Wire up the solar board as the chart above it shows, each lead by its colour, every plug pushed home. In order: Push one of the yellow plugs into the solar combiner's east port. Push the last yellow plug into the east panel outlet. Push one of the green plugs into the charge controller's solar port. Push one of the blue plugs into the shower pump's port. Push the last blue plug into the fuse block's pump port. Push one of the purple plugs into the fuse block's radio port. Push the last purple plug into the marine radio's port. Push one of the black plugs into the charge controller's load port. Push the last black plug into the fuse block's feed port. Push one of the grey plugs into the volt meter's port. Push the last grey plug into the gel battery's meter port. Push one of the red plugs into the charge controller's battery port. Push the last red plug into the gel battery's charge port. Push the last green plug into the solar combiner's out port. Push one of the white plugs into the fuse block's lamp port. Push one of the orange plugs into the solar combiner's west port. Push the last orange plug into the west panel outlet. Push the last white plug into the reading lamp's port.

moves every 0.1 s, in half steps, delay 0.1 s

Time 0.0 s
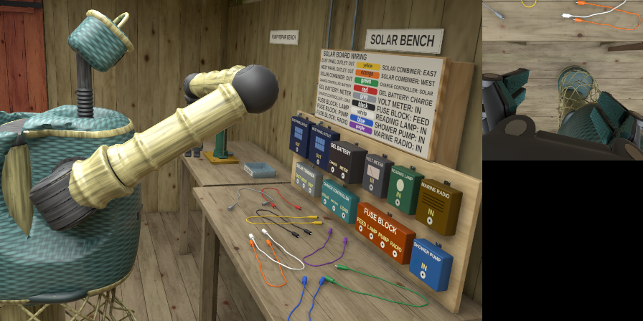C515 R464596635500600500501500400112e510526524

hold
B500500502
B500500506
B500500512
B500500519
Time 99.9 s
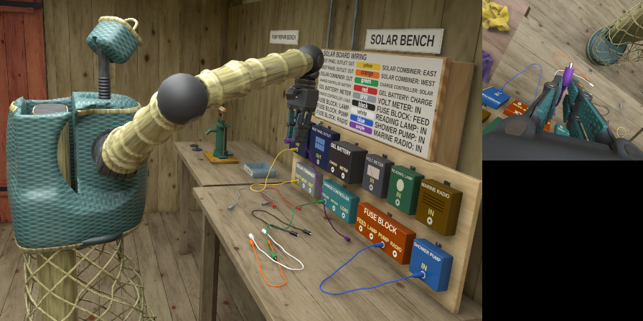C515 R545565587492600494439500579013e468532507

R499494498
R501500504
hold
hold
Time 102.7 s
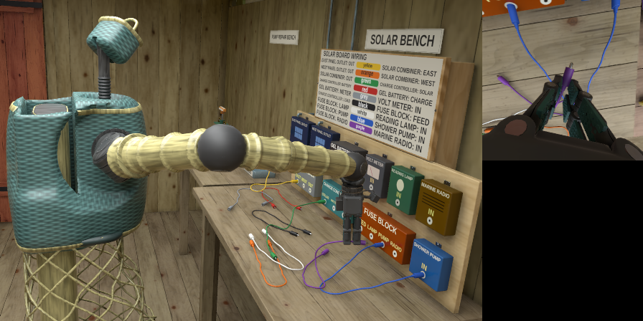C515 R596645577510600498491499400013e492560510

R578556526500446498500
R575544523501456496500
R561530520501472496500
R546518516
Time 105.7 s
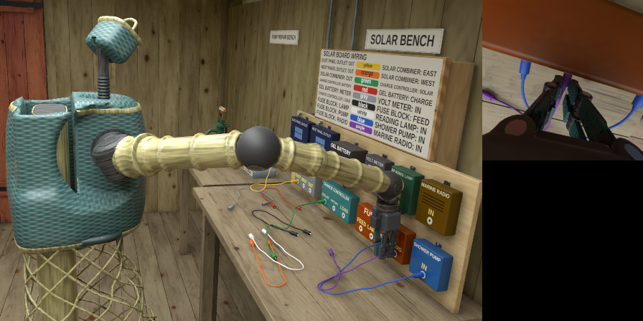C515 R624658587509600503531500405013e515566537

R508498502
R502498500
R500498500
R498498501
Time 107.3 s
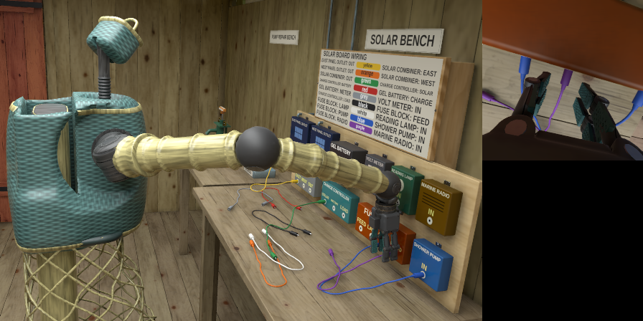C515 R624658587510599503529500404054e514565535

R434476485500508500500
R443480490500524500500
R457488497500546502500
R467492500500566502500
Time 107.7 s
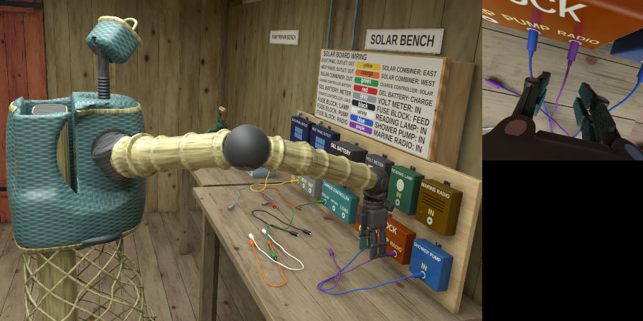C515 R612654584511599502517500401053e505561524

R469492500500578502500
R468490498500586502500
R467490502500590502500
R467492508500590500500
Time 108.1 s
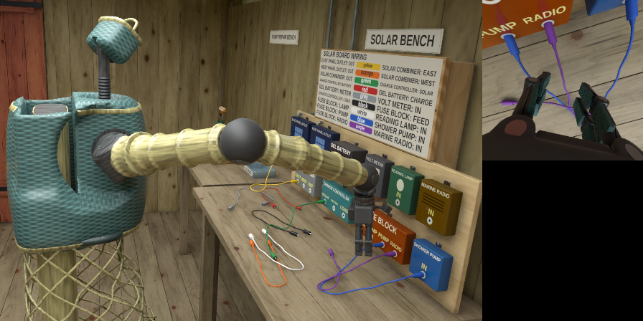C515 R606653584510599496465500406053e504558524

R470494513500590500500
R469494515500590502500
R473494518500588502500
R474496520500588500500
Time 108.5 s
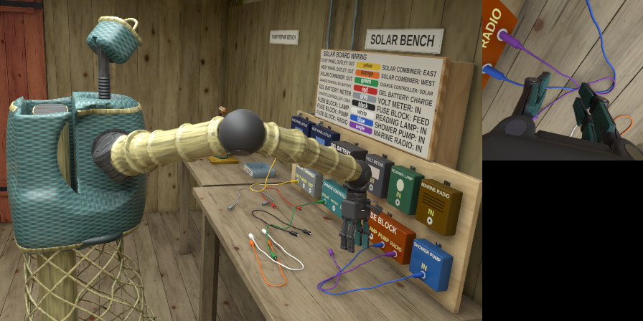C515 R599652586505599490413500451053e503553526

R475498525500590500500
R481498528500590500500
R486498521500570500500
R493498511500532500500
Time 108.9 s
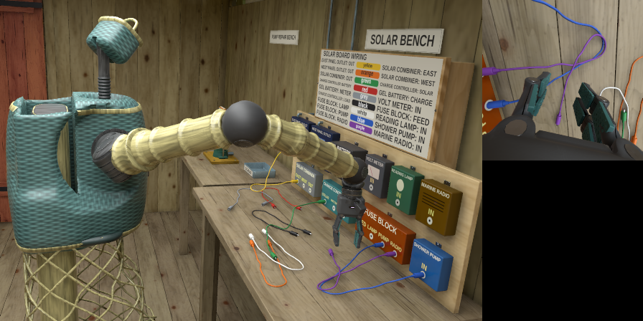C515 R594652591498599489402500517053e505548531

hold
hold
hold
R496500516500538500500
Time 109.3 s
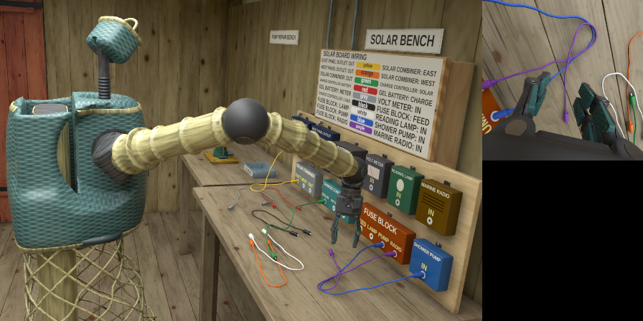C515 R593651592496599489405500531053e505547532

R491502529502576500500
R491502535500588500500
R492504533500588500500
R492504533500590498500
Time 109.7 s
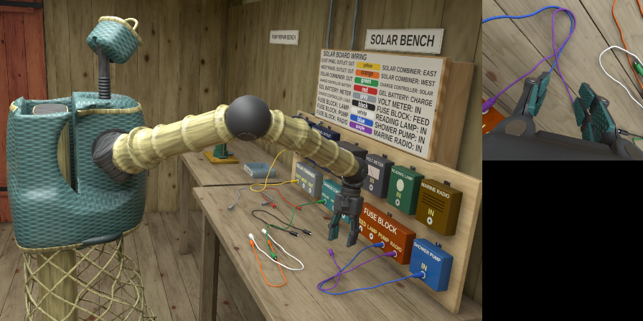C515 R592652597492599492428500570053e507545537

R492506531500590498500e507478529
R494508532500588500500
R494508533500590500500
R494512532500590500500
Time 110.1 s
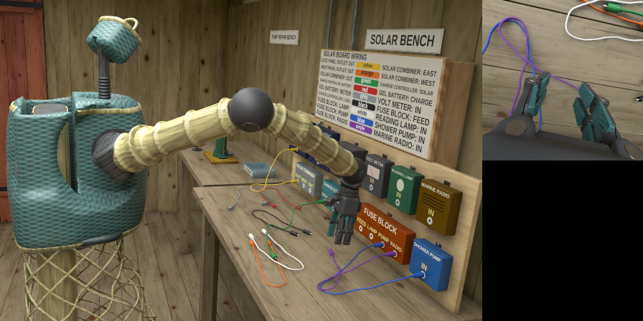C515 R590654605489599499498500600053e509540544

R495514528500588500500
R496518526500588500500
R498518526500588500500
R498522522500590498500e504470542
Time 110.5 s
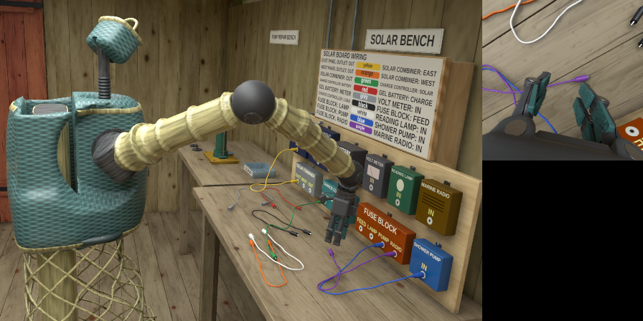C515 R589658611491599506562501578053e510535551

R499524520500588498500
R500524516500582500500
R502524509500574500500
R503522505500558500500
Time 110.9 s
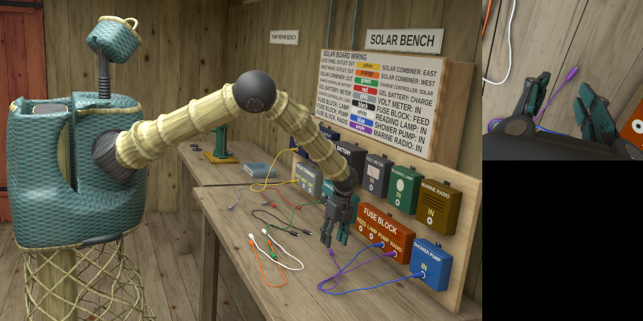C515 R589663615497600509597500524054e511530561

R501518504500540500500e506498518
R500510502498520500500e503502505
Re502502500
hold
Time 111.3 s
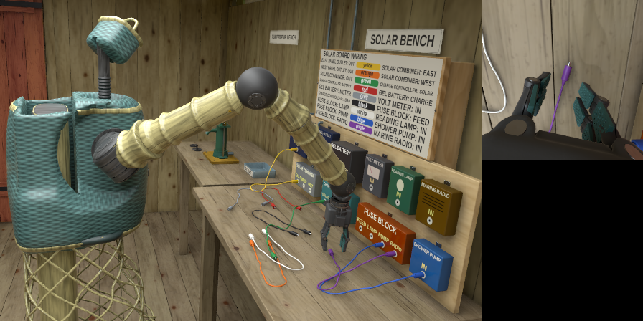C515 R590667615500600509600500499053e512529563

hold
hold
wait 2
R499516504500498500469
R500534506
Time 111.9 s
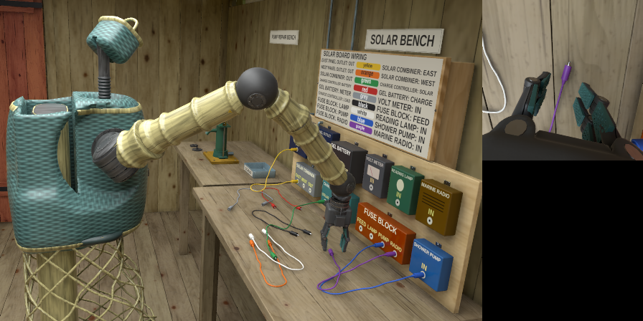C515 R590667615500600509600500499053e512530563

R501538504
R500532502
R498520500
R498510500
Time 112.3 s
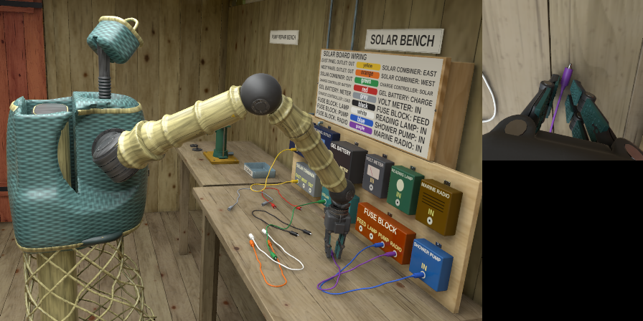C515 R590674616499600509600501500023e515534565

R500502502
hold
hold
R500502502502500500490
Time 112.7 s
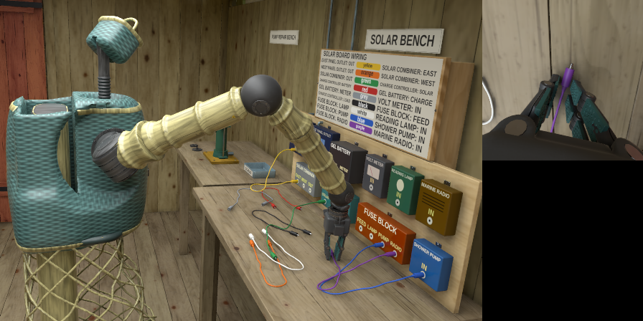C515 R590676616500600509600500500022e516534565

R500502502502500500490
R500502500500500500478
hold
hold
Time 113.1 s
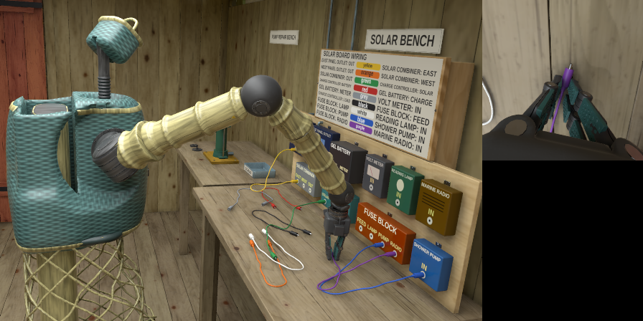C515 R590676616500600509600500500014e516535565

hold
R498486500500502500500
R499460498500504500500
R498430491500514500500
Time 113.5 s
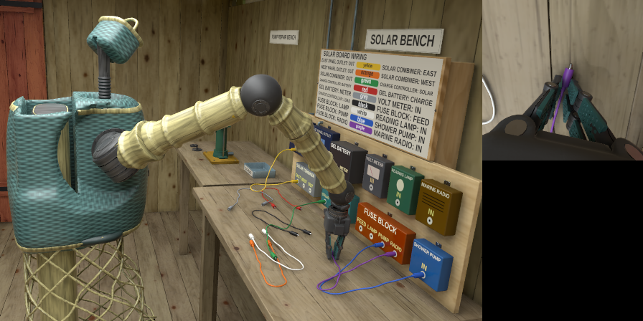C515 R590674615500600509600500499013e515534564

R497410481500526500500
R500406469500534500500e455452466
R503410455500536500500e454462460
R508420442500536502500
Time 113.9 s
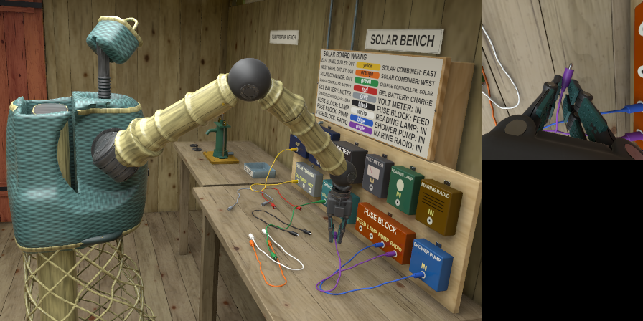C515 R590654610502600509598500478015e507524560

R511426433500536502500
R512434429500536500500
R514442421500536500500
R517450416498536501500
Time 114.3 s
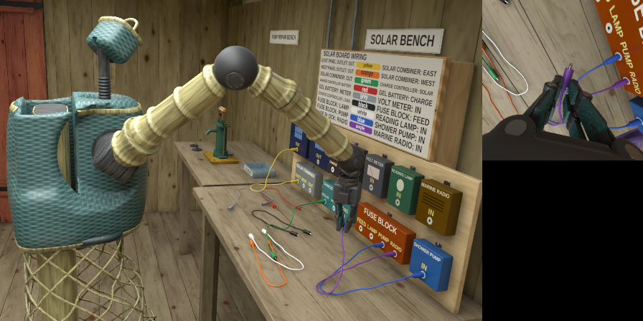C515 R593637592505599509586500449013e495515550

R520460412498536501500
R521462410498536500500
R523464409500536500500
R528462412500536500500
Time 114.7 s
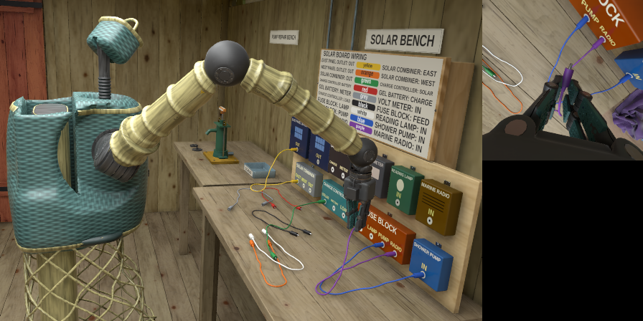C515 R597629575507600507571500430013e491513547

R538464417498536500500
R548464423498536500500
R560464435498536500500
R572468450498536500500
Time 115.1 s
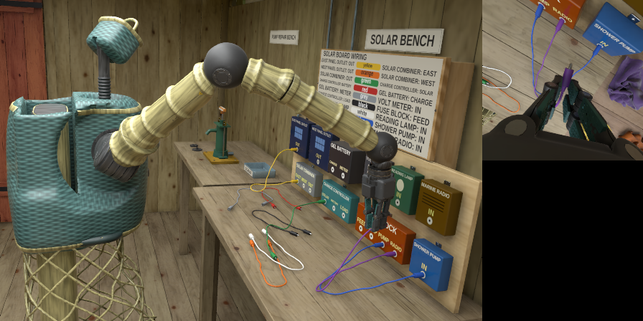C515 R607621556508600505549501413013e491514545

R581474473499532498500
R574482492499522498500
R560488507e543540519
R538492512e526534502
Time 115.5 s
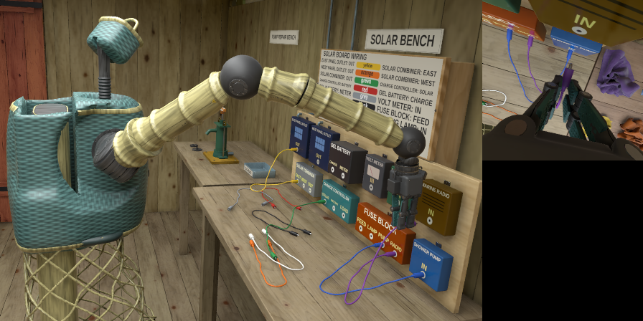C515 R624616551509600503530500405013e504524552

R515496506
hold
hold
R497498503500502500500
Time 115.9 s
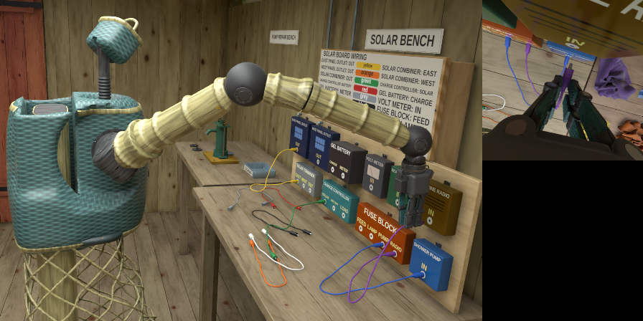C515 R627616552510599503530500405013e505526552

hold
hold
hold
hold
hold
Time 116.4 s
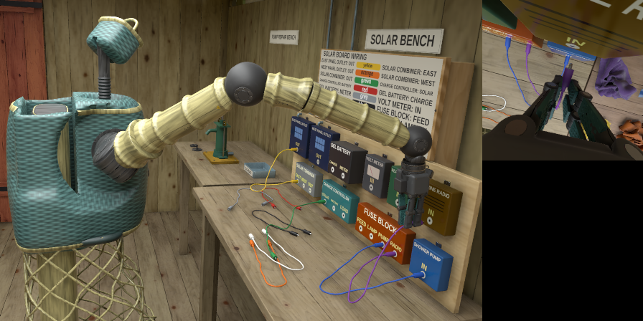C515 R627616552510600503529500404013e505526552

R510498511
R520498518
R520500518
R514500510
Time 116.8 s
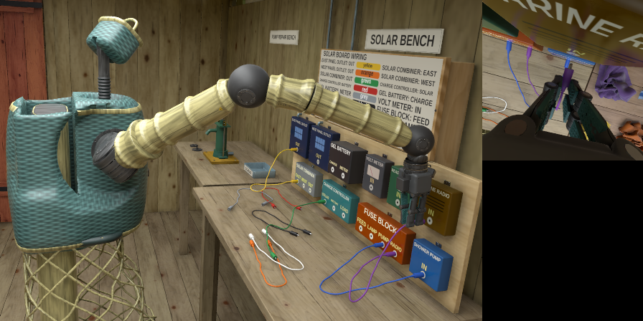C515 R630616554509600503529500404013e507527554

R509496504
R510496502
R509500504
R511500507e509514498
